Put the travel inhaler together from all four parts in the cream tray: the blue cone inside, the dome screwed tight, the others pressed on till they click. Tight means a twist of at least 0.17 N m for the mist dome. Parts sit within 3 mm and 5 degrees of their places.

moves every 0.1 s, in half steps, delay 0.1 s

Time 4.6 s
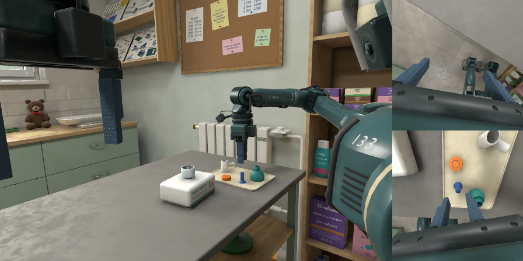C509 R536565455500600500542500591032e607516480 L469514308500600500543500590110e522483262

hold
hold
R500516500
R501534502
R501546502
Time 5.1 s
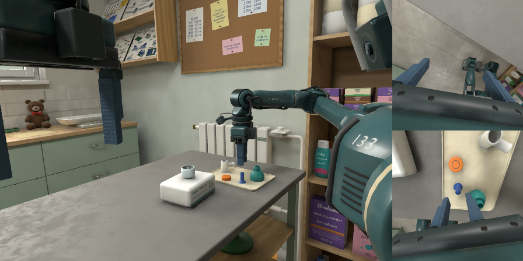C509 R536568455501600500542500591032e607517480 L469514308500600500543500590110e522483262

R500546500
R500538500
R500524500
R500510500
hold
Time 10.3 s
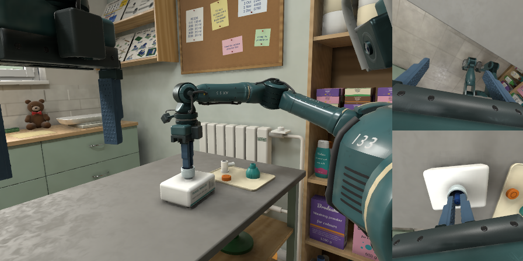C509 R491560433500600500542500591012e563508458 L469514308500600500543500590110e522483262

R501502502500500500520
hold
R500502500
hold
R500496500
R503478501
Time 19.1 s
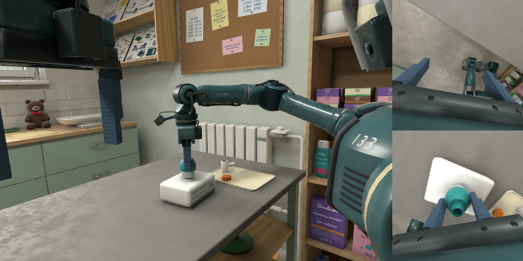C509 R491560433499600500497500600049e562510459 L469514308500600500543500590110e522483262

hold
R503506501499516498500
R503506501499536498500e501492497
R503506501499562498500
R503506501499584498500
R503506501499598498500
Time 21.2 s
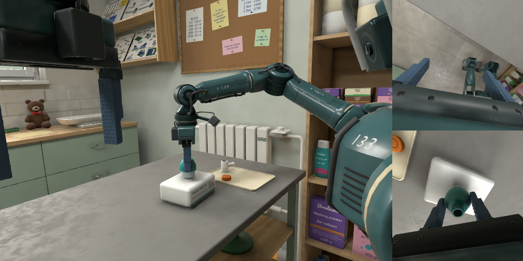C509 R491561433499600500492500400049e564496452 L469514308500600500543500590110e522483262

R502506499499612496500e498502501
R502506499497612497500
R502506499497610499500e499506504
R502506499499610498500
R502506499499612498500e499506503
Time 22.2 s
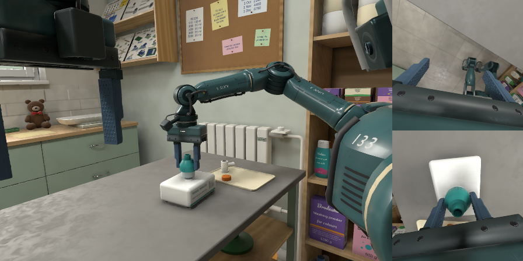C509 R491561433499600500419499559049e564494450 L469514308500600500543500590110e522483262

R502506499499546498500
hold
hold
hold
R502504499499502498515
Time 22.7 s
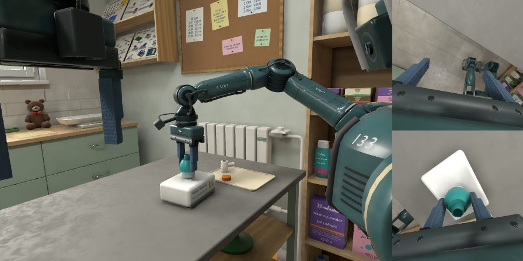C509 R491561433499600500438499578049e564493449 L469514308500600500543500590110e522483262

R502500499499502498508
hold
R500498500500494500500
R500500500500466500500
R500500500500432500500
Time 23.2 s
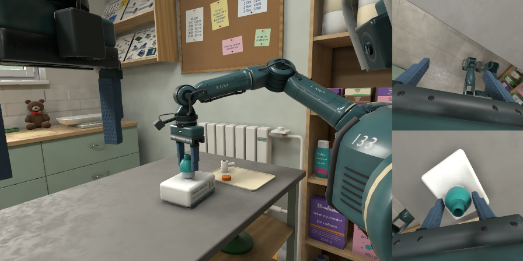C509 R491561433500600500437500578057e564493449 L469514308500600500543500590110e522483262

R500500500500410500500
R500500500500398500500
R500500500501392502500
R500500500501390502500
R500500500500390500500
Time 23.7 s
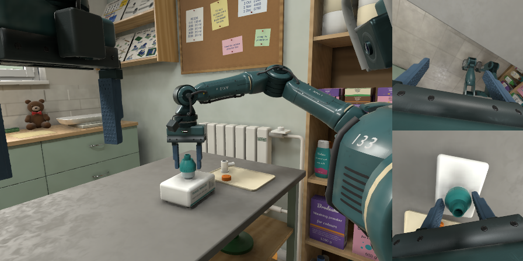C509 R491561433500600500400500508057e564498453 L469514308500600500543500590110e522483262

R501500502500390500500
R501500502501390502500e501510508
R500500500501392502500
R500500500501392502500
R500500500500392500500
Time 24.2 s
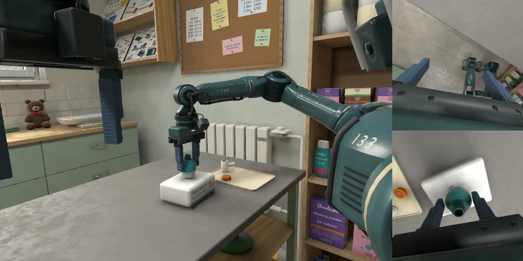C509 R491561433500600500441500419057e564502456 L469514308500600500543500590110e522483262

R500500500502390499500
R500500500503390501500
R500500500501392502500
R501500502500392500500
R499500503500390500500e497510503
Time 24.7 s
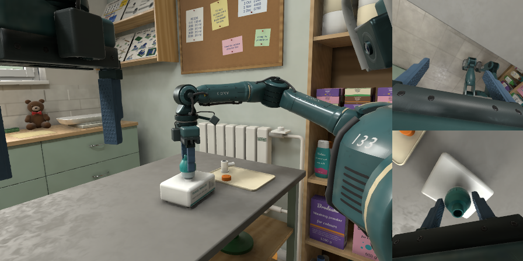C509 R491561433500600500538500407057e563507458 L469514308500600500543500590110e522483262

R500502500500392500500
R500500500500406500500
R500500500500424500500
R500500500500456500500
R499500498500484500500
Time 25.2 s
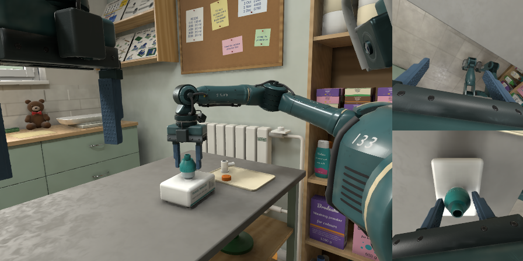C509 R491561433500600500596500472057e562510459 L469514308500600500543500590110e522483262

hold
R500500500500500500460
R500500500500502500460
R500500500500502500460
R502500499500500500490
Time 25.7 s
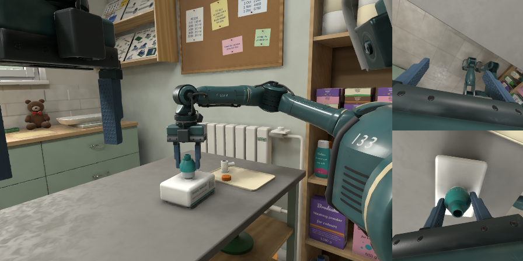C509 R491561433500600500598500478049e562511459 L469514308500600500543500590110e522483262

R502500499500500500490
R502500499500500500490
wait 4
R502504499500516500500
R502506499500536500500
R502506499500562500500
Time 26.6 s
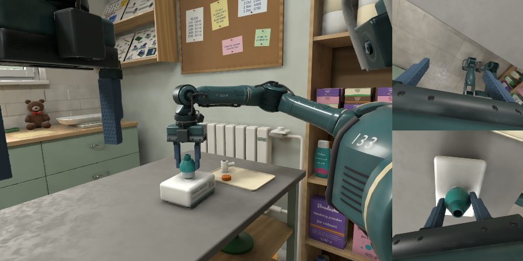C509 R491561433500600500596500471049e562511459 L469514308500600500543500590110e522482262

R502506499500582500500e503488497
R502506499499598498500
R502506499499606498500
R500506500499610498500
R500508500499612498500e502484493
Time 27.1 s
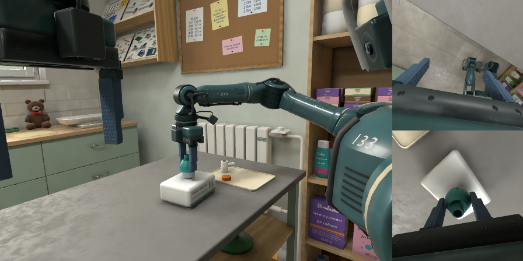C509 R491561433500600500544500410049e563508458 L469514308500600500543500590110e522483262

R500508500497612499500e504482492
R500508500497610499500
R500508500497610499500
R500508500497610499500
R500508500497612499500
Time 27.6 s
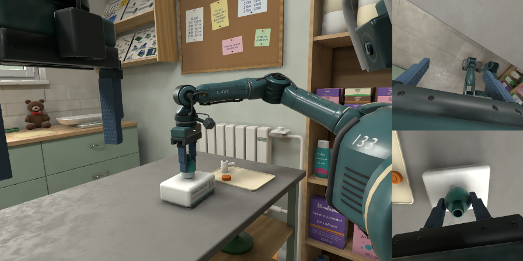C509 R491561433500600501439501421049e563503456 L469514308500600500543500590110e522483262

R500508500498612501500
R501508502498612501500e503480491
R501508502498610501500
R501508502498610501500
R501508502498608501500
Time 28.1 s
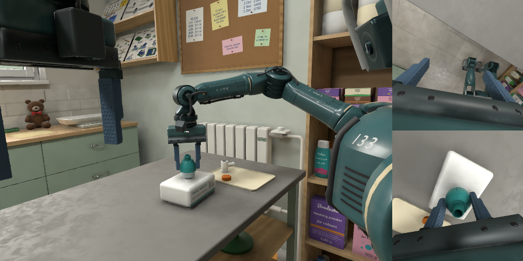C509 R491561433500600501400500500049e564499453 L469514308500600500543500590110e522483262

R503508501498598501500
R503508501499584498500
R503508501499562498500
R503508501499542498500
R503508501499524498500
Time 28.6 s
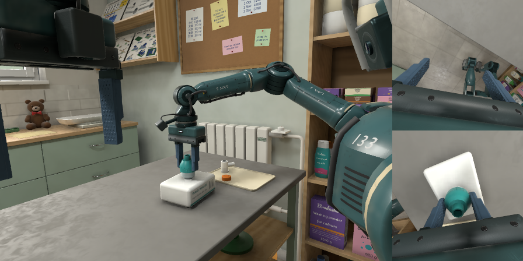C509 R491561433499600500428499569049e564495451 L469514308500600500543500590110e522483262

hold
hold
R500500500500500500500
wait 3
R500500500500500500514
hold
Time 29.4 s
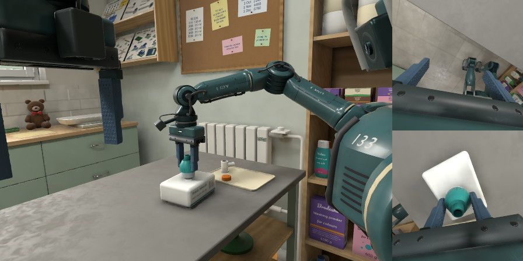C509 R491561433499600500430499571049e564495450 L469514308500600500543500590110e522483262

hold
hold
hold
R503492501499502498500
R504480501499504498500
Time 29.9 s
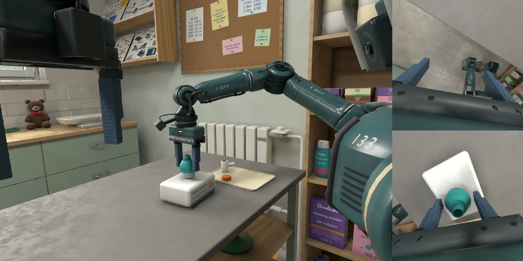C509 R491561433500600500430500571063e564495450 L469514308500600500543500590110e522483262

R505462503
R506448506500498500500
R513446519500482500500
R522454535500460500481
R532472546500436500500
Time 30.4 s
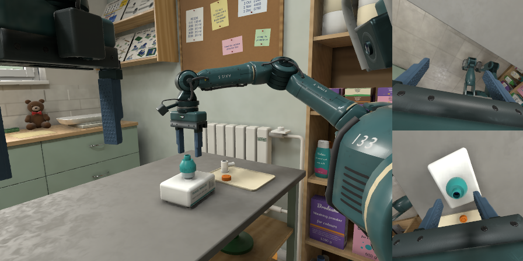C509 R493550436500600500425500566063e567492450 L469514308500600500543500590110e522483262

R536490553500420500500
R538506557501412502500
R538514557503410501500
R538518557502410499500
R537518555502410499500e539522536
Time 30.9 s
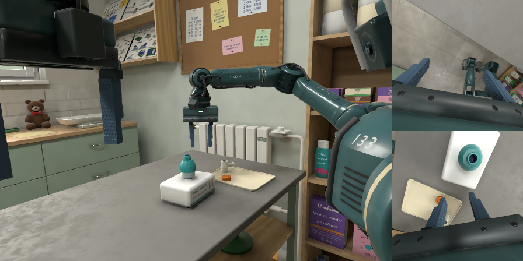C509 R503549451499600500400499495044e577496462 L469514308500600500543500590110e522483262

R538518557500410500500e540522533
R538518557500408500500
R538518557500408500500
R537518555500410500500
R537518555503410501500
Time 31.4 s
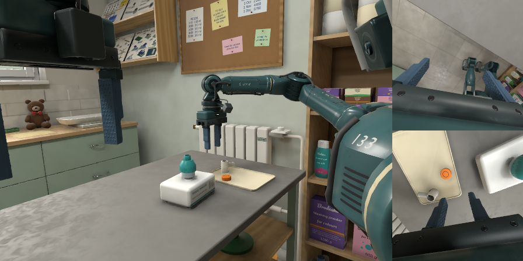C509 R513554466500600500437500422044e588503471 L469514308500600500543500590110e522483262

R537520555503410501500
R536526553502410499500e535522518
R534530552500410500500e533524517
R526536542500416500500e528526514
R521540531500424500500e523526511
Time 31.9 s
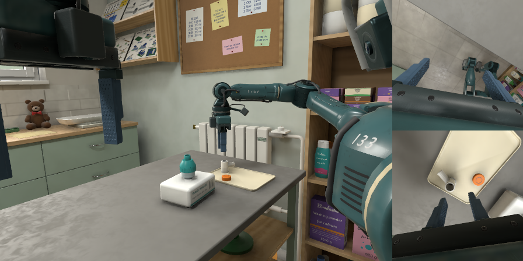C509 R523562481500600500522500403044e599512478 L469514308500600500543500590110e522483262

R512536517502440499500e511518507
R504530507502460499500
R500518500500480500500
hold
R500500500
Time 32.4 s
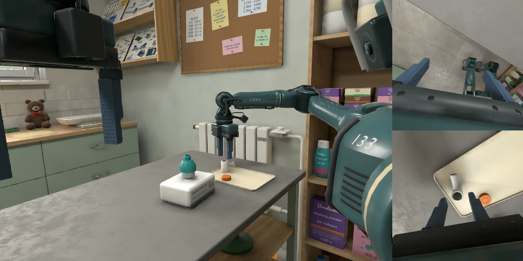C509 R525568483500600500552500415044e600515479 L469514308500600500543500590110e522483262

R500500500500500500500
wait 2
R500512500500502500500
R498526501
R499538503500504500500
R499542503500504500500
R500534500500504500500
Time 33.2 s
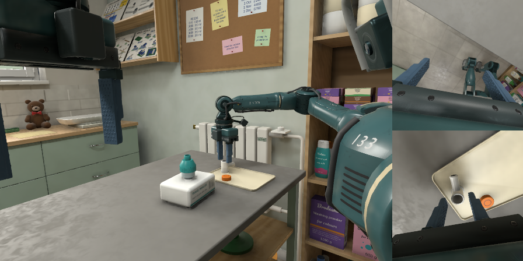C509 R524574484500600500551500414044e600518479 L469514308500600500543500590110e522483262

R500522500500504500500
R500512500
R500504500
hold
R500498500500500500460
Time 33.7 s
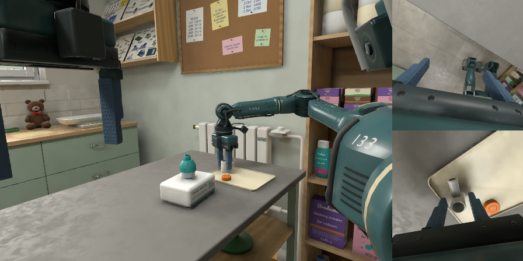C509 R525579484500600500549500413044e600519480 L469514308500600500543500590110e522483262

R500500500500500500460
R500500500500500500460
hold
hold
hold
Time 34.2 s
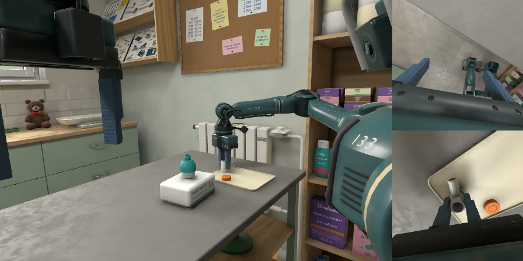C509 R525578484500600500549500413026e600519480 L469514308500600500543500590110e522483262

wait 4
R497500499
hold
hold
hold
R500476500
R499450496500502500500
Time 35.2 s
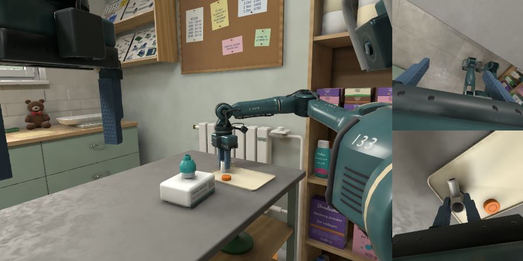C509 R524577484500600500549500413026e600518479 L469514308500600500543500590110e522483262

R490428482500512500500
R478422465500526500500e476460485
R462424443500538500500
R453432427500546500500
R446444419500550500500
